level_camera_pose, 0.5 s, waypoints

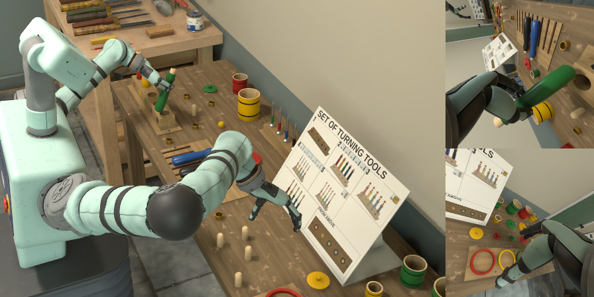R 112 880 957, 0 100 0, 97 0 -26, 81, tips 13 -10 103, 18 89 104, 3 90 105. L -186 971 1728, 63 63 46, -56 -5 83, 19, tips 13 -22 104, 20 -54 105, 6 -52 105. Base. Camera 1146, 0 58 81, 100 0 0
R528720489500600500597500474081t500500500i500500500m500500500 L454743682563563546444495583019t500500500i500500500m500500500 B500500500

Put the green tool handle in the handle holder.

L439741709573535558438498579004t502483495i499509497m499508497
